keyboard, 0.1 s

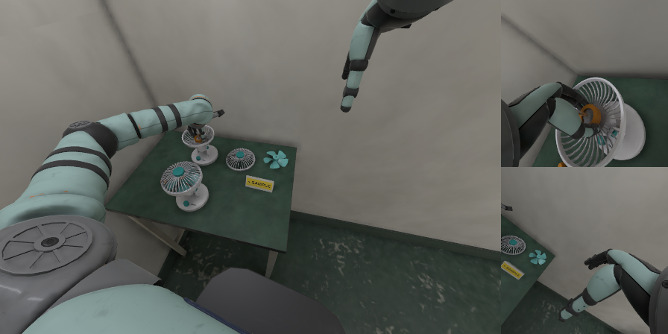R 140 127 253, 0 100 0, 37 0 93, 81, tips 13 -10 103, 18 89 104, 3 90 105. L -235 480 568, 0 100 0, 74 0 -67, 35, tips 13 -15 104, 17 -63 105, 3 -63 105. Base. Camera 594, -3 77 64, 100 4 0

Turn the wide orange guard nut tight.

L> d1 e11 x15
